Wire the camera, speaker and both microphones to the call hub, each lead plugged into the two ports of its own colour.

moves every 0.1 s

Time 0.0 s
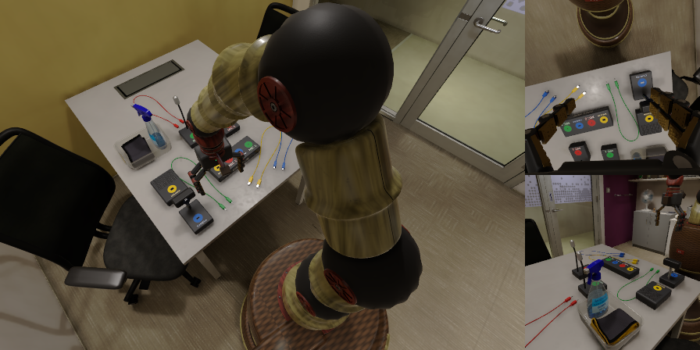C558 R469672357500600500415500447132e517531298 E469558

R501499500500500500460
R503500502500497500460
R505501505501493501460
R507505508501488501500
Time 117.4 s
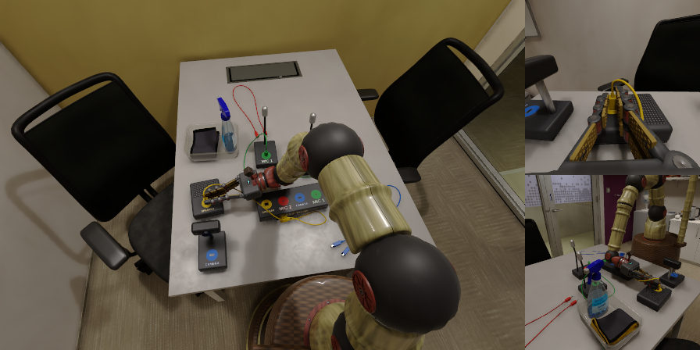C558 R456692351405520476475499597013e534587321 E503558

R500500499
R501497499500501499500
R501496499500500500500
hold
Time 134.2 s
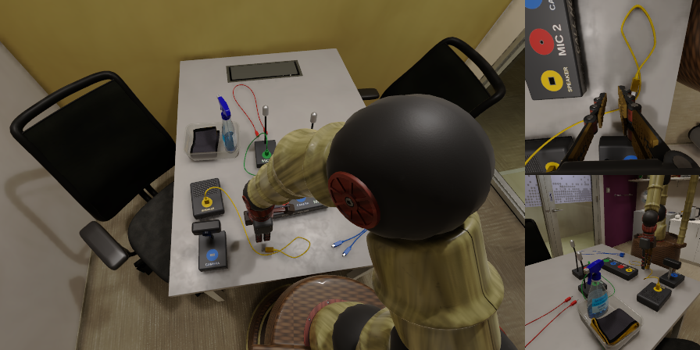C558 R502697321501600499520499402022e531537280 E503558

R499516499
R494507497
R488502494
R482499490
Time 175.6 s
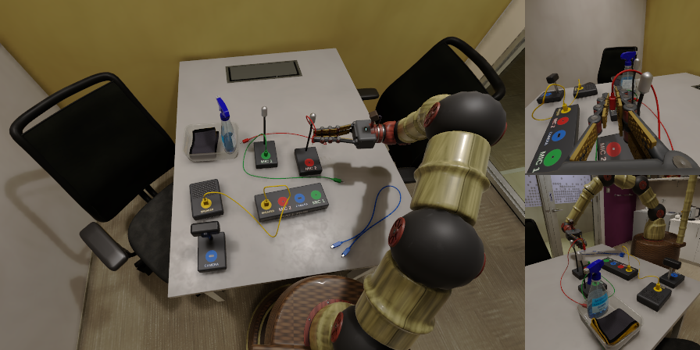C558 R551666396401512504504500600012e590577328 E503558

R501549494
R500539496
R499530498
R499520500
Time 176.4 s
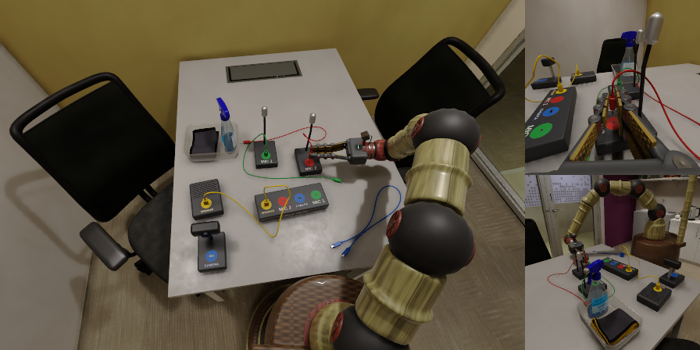C558 R552685395401513504504500600012e594592334 E503558

hold
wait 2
R498498500
hold
R498498500
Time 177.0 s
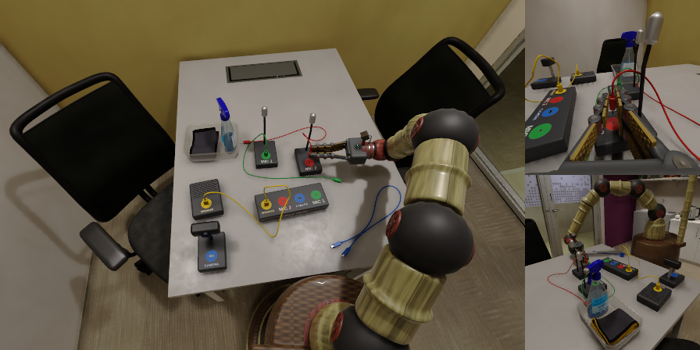C558 R551685395401512504504500600012e593592334 E503558

hold
hold
R503504498
R506508498
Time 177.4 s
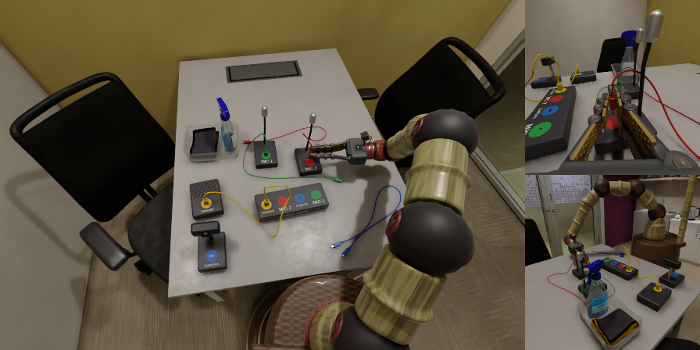C558 R552686395401513504504500600012e594593334 E503558

R505509498
R502508499
R499505499
R498503499
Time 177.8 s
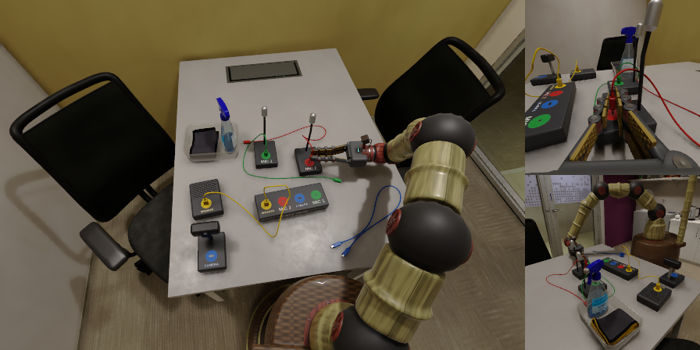C558 R553690395401512504504500600012e595596335 E503558

R497502499
R497502499
R498503499
R499504499
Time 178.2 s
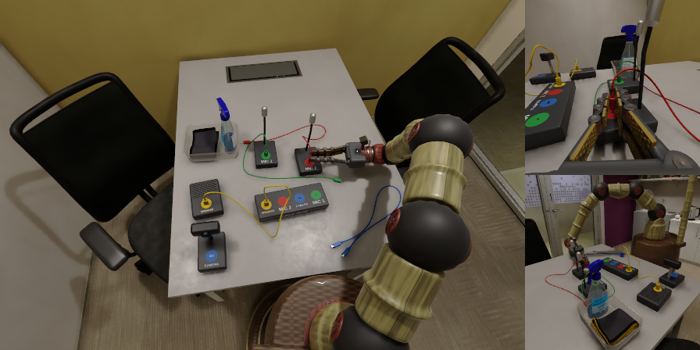C558 R553691395401512504504500600012e595598336 E503558

hold
hold
hold
hold
R499503499500500499500
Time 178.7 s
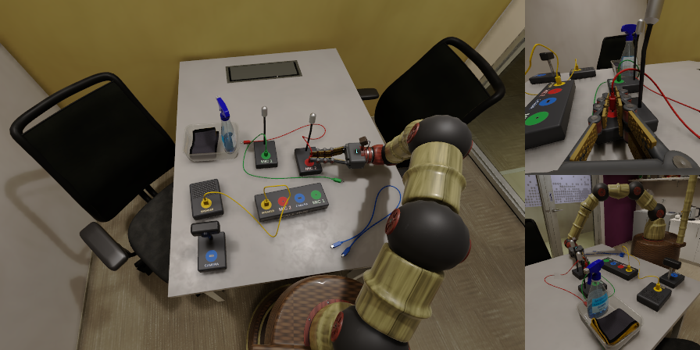C558 R553692395401512504504500600012e595598336 E503558

R499507499
R499510499500500498500
R498512499499500497500
R498510499499501497500
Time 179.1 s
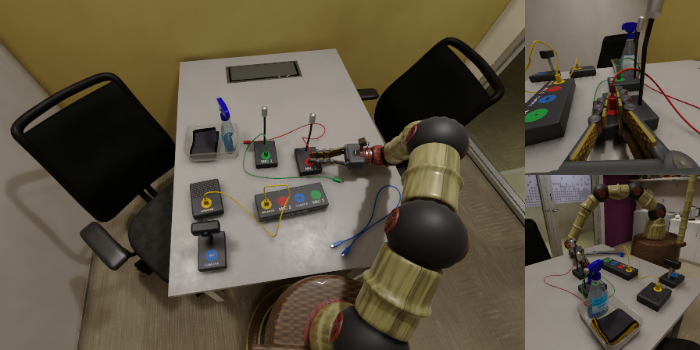C558 R553694396401512504504499600012e595600338 E503558

hold
hold
hold
R499504499499500498500
R499500499499500499500
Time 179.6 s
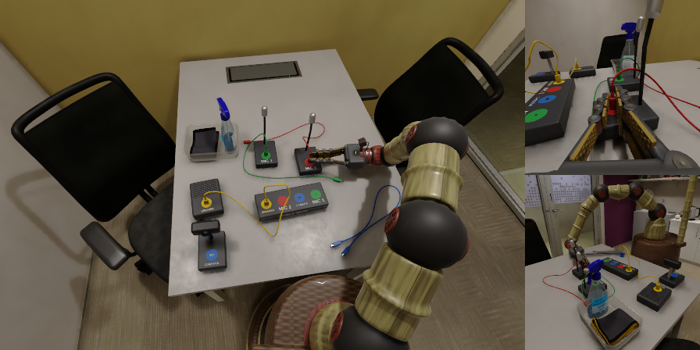C558 R553694396401512504504500600012e595601338 E503558

R499498499
R500496499
hold
hold
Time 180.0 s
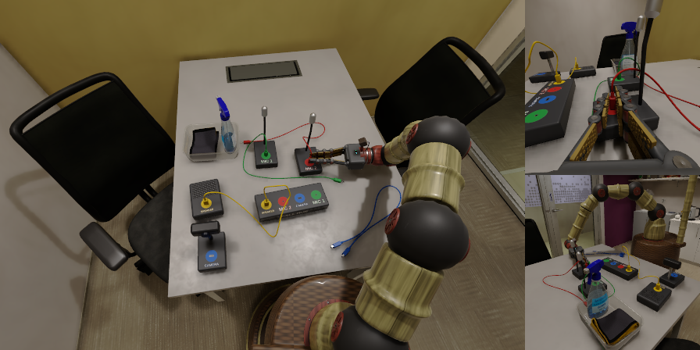C558 R553693395401513504504500600012e595599336 E503558

R500496499501501500517
hold
R500496500500500500500
hold
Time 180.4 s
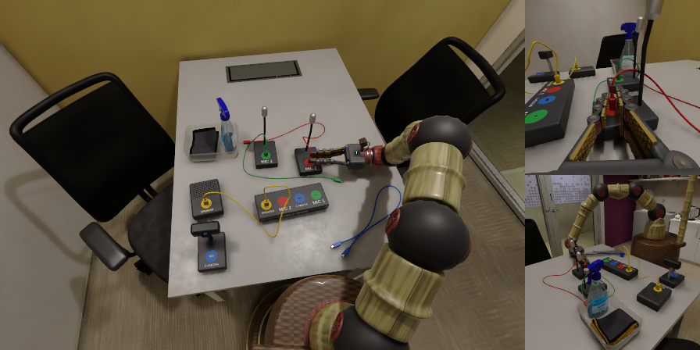C558 R553693395401513505505500600017e595599336 E503558

hold
hold
hold
hold
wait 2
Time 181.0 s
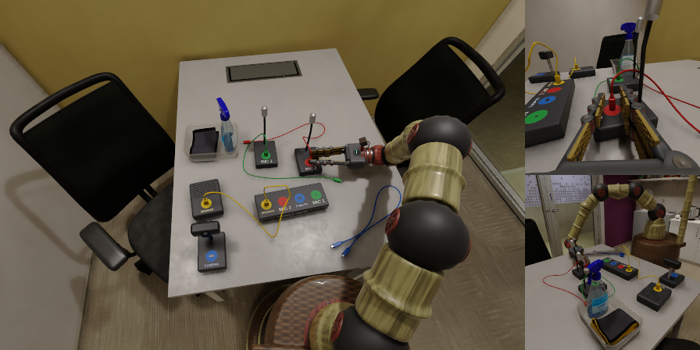C558 R553693395401513505505500600029e595599336 E503558

R507498498500500500493
R515495498
R521485498
R522473498
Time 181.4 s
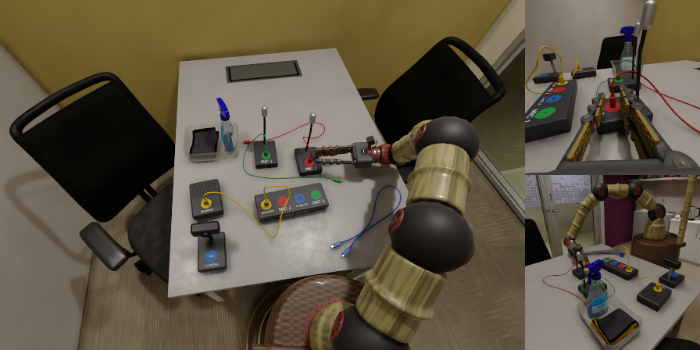C558 R560689395401512505505500600029e598598334 E503558

R519456498
R513443497501499499500
R507437500507495496500
R502439503514491494500
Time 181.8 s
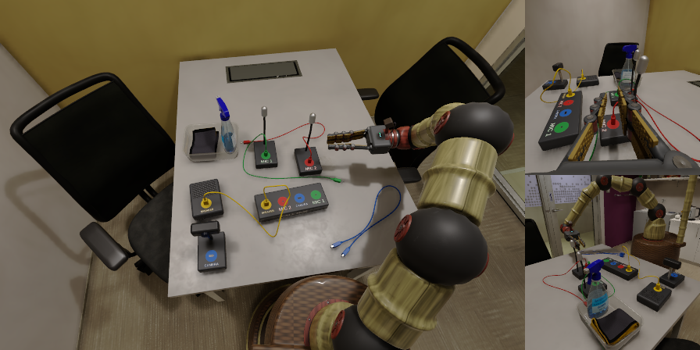C558 R565666395401516502501493600022e598583328 E503558

R497448507519487492500
R494459508522484491500
R493467508524482491500
R492472508525482491500
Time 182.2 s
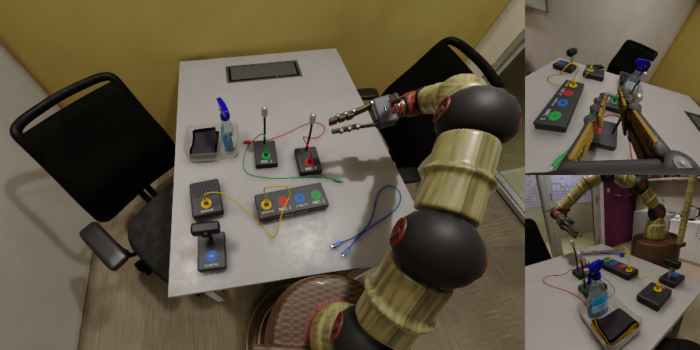C558 R563649398406531487475462589022e591572326 E503558

R490475508524482492500
R489477508524481493500
R488480509524480493500
R488482510523480494500
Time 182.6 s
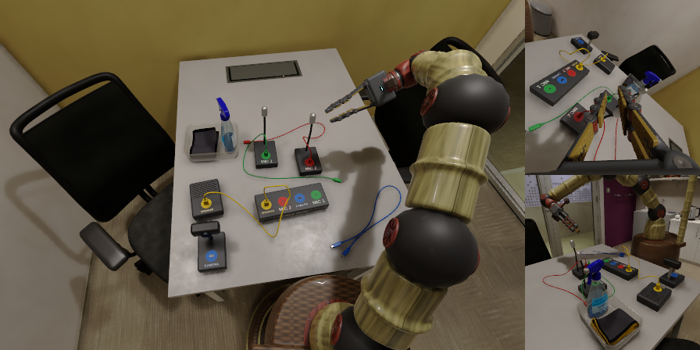C558 R559641402414546477451441564022e584568327 E503558

R487484511522480495500
R487487512522479495500
R486490512522478495500
R486492512521478496500
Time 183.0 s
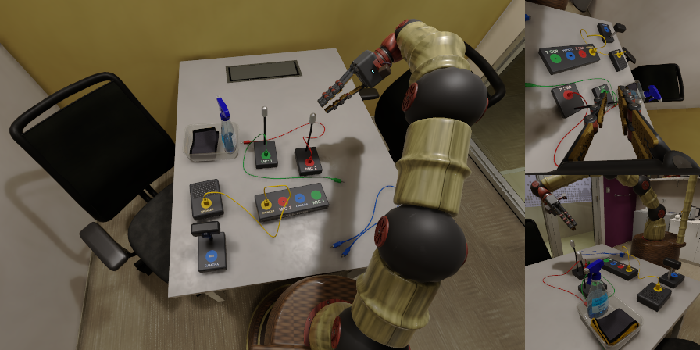C558 R554636407427561469432431524022e576567330 E503558

R486496513520477497500
R486498513520477497500
R486500514520476497500
R486503513519476497500
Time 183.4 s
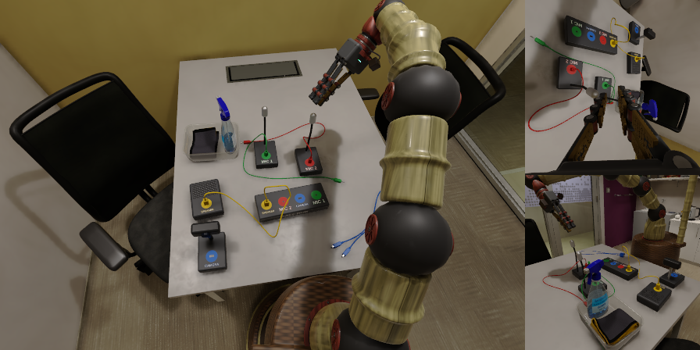C558 R547636414444575466430435472022e569569333 E503558

R486506513518475497500
R486507514518475497500
R487510514517475497500
R487513513517474497500
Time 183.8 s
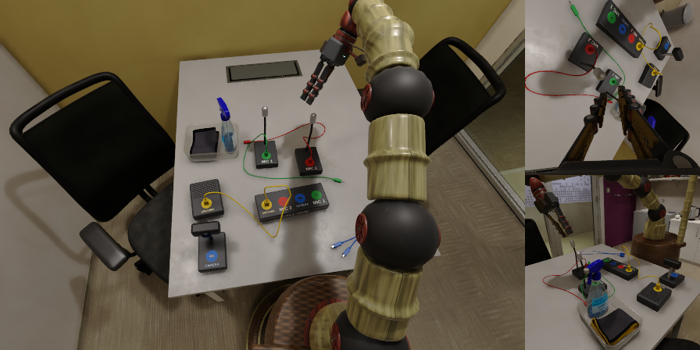C558 R542640419457585468443447437022e562572337 E503558

R488515514516473497500
R488516513515473497500
R489519513515473497500
R490521512515473496500
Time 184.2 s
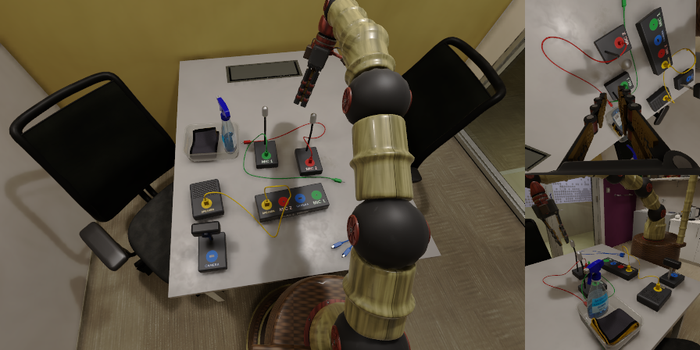C558 R536649426475594475477470408022e554574338 E503558

R491522511514472496500
R492524511513472496500
R492527512513472496500
R493530512512472495500
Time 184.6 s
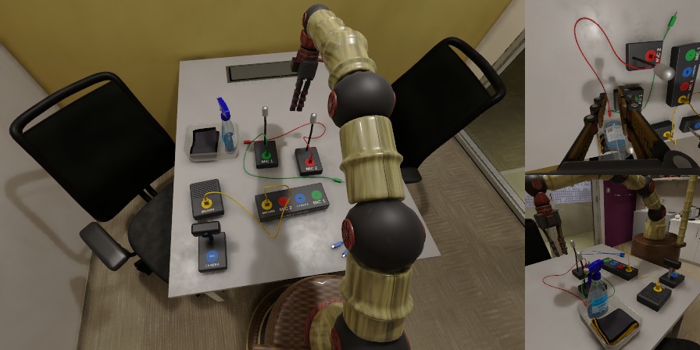C558 R532661432489598486517488402022e548575337 E503558

R493536512512472494500
R493543512511473494500
R495545510509479496500
R497544508506486497500
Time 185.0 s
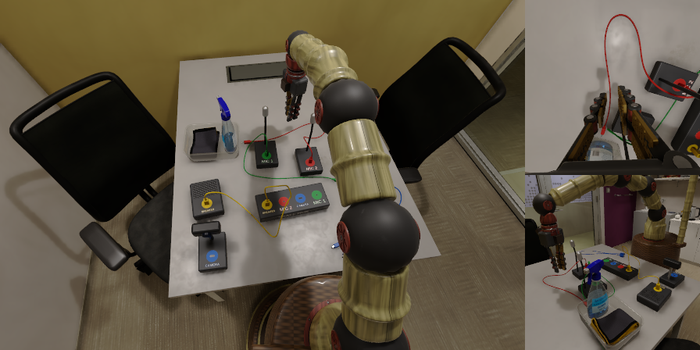C558 R529677437499600497547498412022e543579338 E503558

R499537506503493499500
R500530503
R501519500501500500500
R501511498
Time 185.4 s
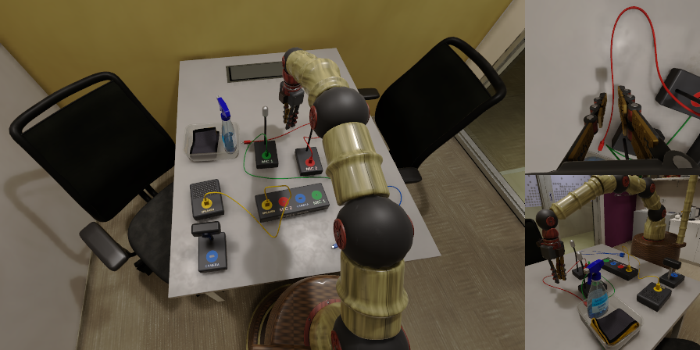C559 R529691439500600499553499415022e541585340 E503558

R501503498
hold
hold
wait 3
R502498499
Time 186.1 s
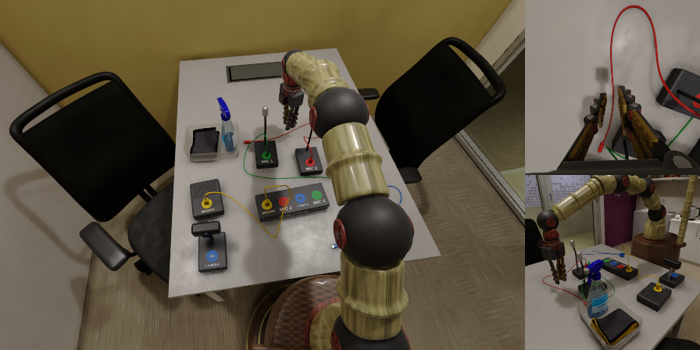C558 R529692439500600500553500415022e541586341 E503558

hold
hold
R501498498
hold
R501499498
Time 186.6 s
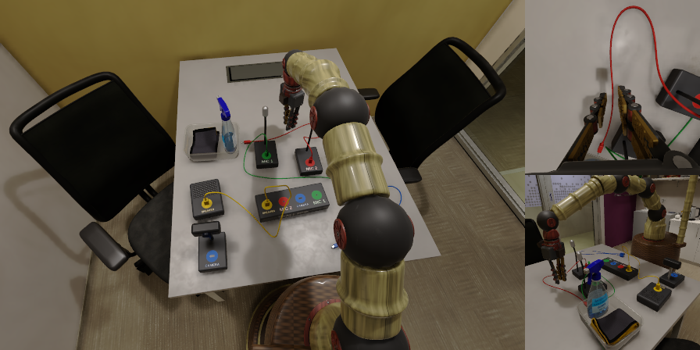C558 R529692439500600500553500415022e541585341 E503558

R501504499
R501511499
R501519498500501500500
R501523498
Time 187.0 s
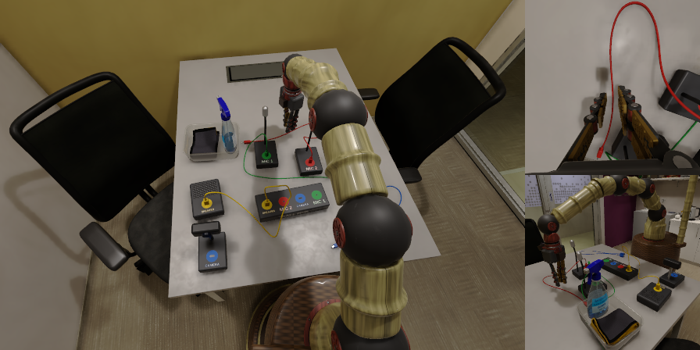C558 R529696439500600500553499415022e541588342 E503558

R501520498
R501513499
R501506499
R501504498
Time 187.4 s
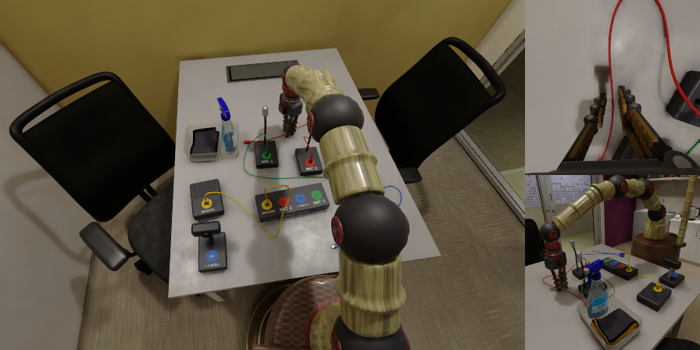C558 R529704439500600499552499415022e541592343 E503558

hold
hold
R500502498500500500478
hold
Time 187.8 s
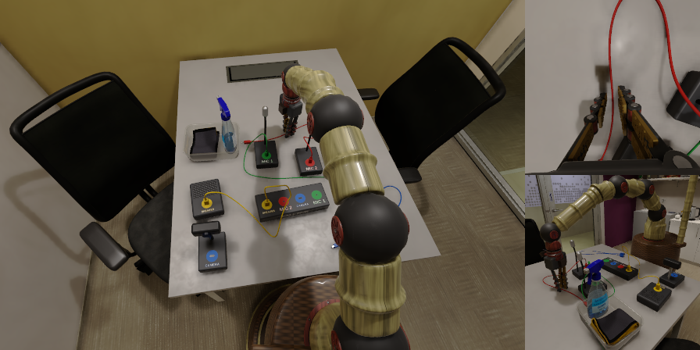C558 R529704439500600500552500415022e541592343 E503558

hold
hold
hold
hold
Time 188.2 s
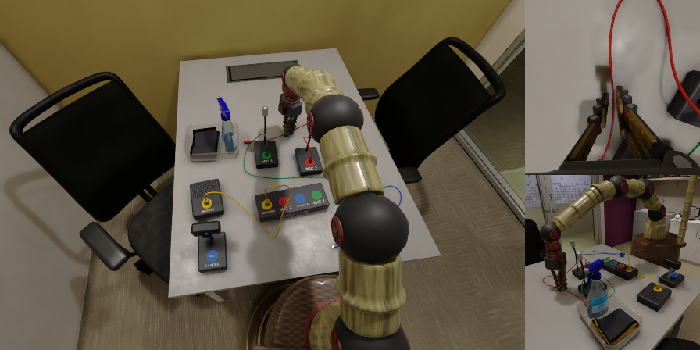C558 R529705439500600500552500415010e541592343 E503558

hold
hold
hold
hold
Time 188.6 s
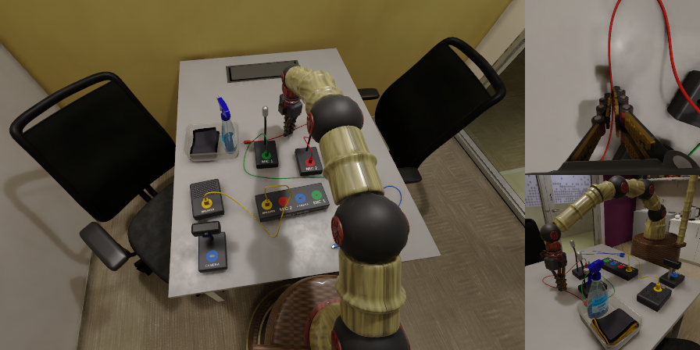C558 R529705439500600500552500414003e541592343 E503558

hold
hold
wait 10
R501493498
R503485499
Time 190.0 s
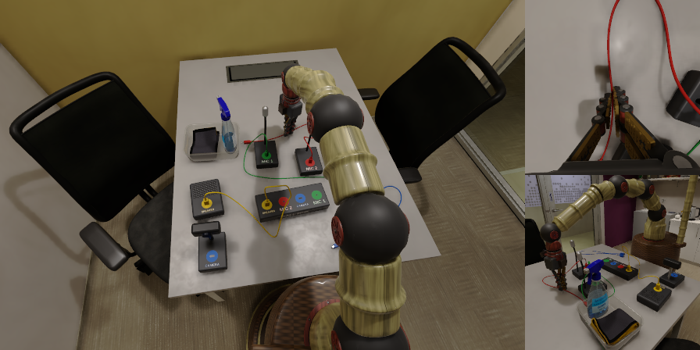C559 R529704438500600500552500415003e541591343 E503558

R512482505500501500500
R522485510500503501500
R531492512500504501500
R536496513500505500500
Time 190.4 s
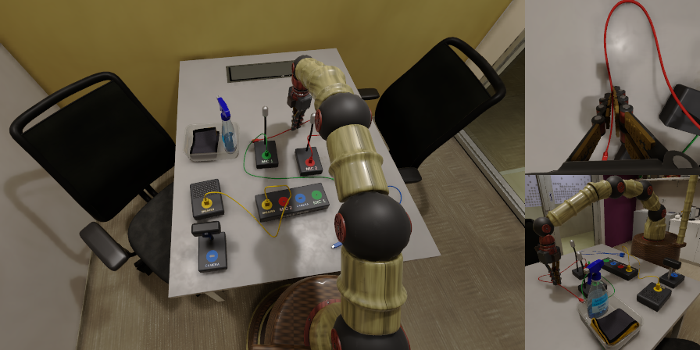C558 R537699443500600500549500413003e546592344 E503558

R538497512501506500500
R538498511501506500500
R538498510500506500500
R537499509500505499500
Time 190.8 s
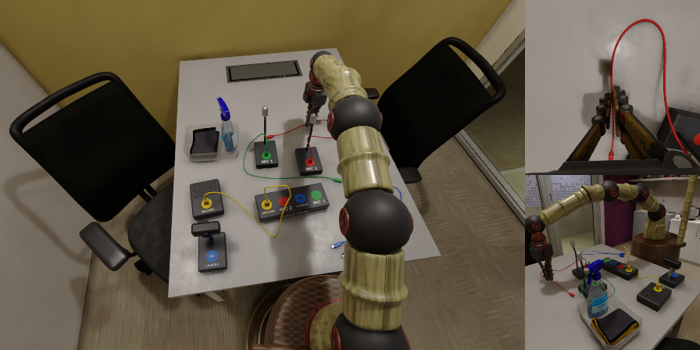C558 R555699449499600499540500408003e553597348 E503558

R534499508500504499500
R530500507501504500500
R525500506
R518501504
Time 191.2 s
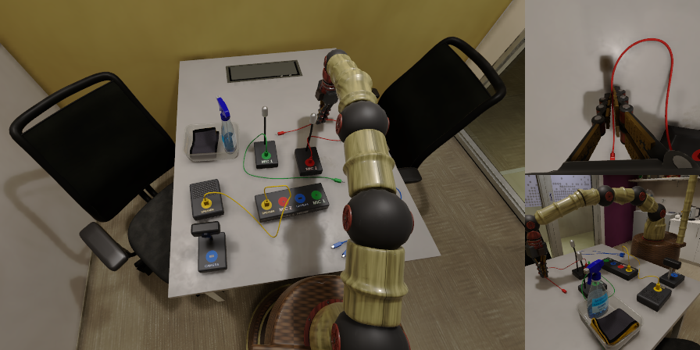C559 R567700452499600500536500407003e560602350 E503558

R510502501
R503503499
hold
R500499498
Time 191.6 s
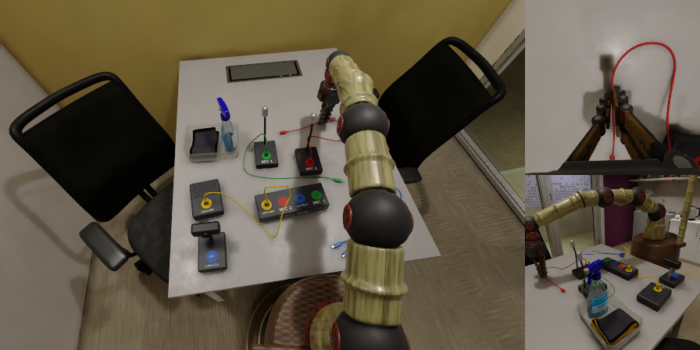C559 R568701453500600500536500407003e561604351 E503558

hold
hold
R500498499500500500525
hold
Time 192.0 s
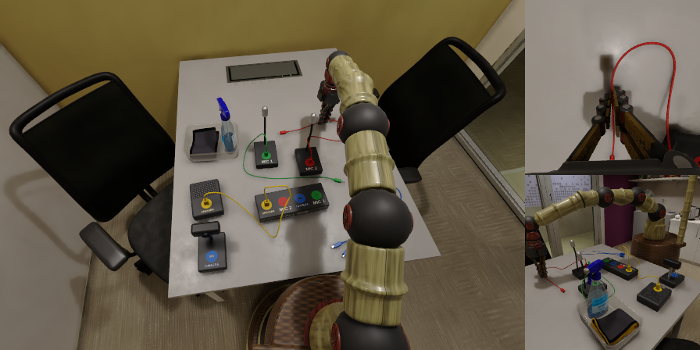C559 R568701453500600500536500407003e561604351 E503558

hold
R501498498
hold
hold
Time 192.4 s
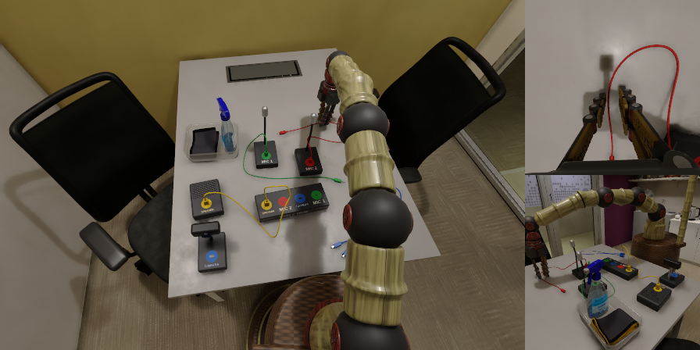C559 R568701453500600500536500407028e561604351 E503558

hold
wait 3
R500491498
R500482498
R500471498
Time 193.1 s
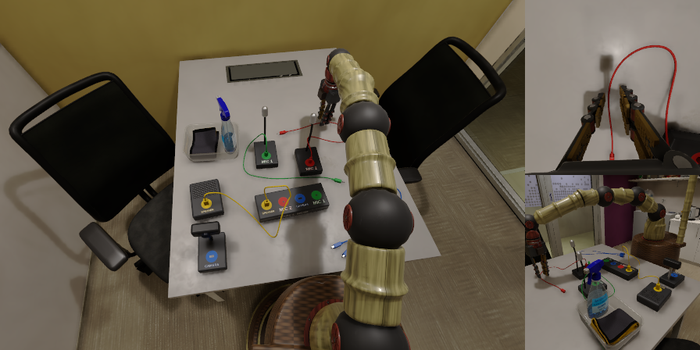C559 R568699453500600500536500407029e561602350 E503558

R499463497
R493453495
R484449491499501501500
R471452487499502503500
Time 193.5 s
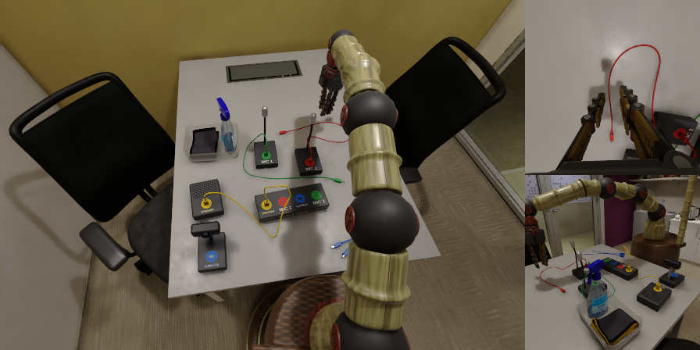C559 R565680451499600500536500407029e559592347 E503558

R461462483498503506500
R453476482497504507500
R448489482497504508500
R447506483497504509500
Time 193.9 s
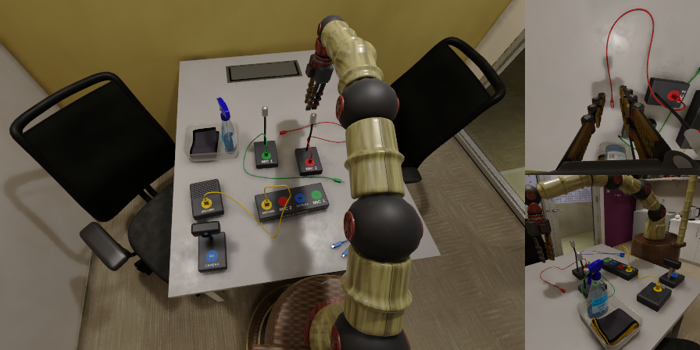C558 R546669444490599498531501405029e553581342 E503558

R451518485497505509500
R464530489497504507500
R477535493498502504500
R488534496
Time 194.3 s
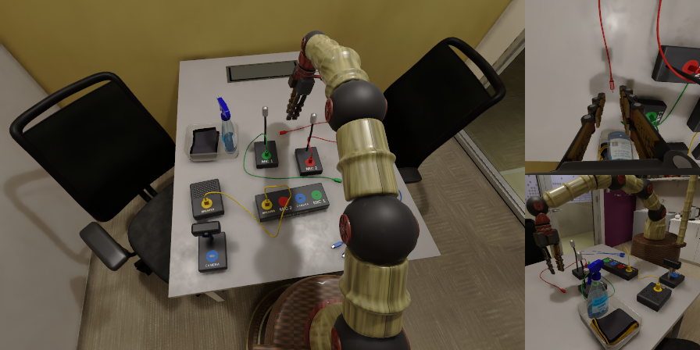C558 R530680440481598494526499403029e548583342 E503558

R495526497
R499516498501500501500
R501510498
hold
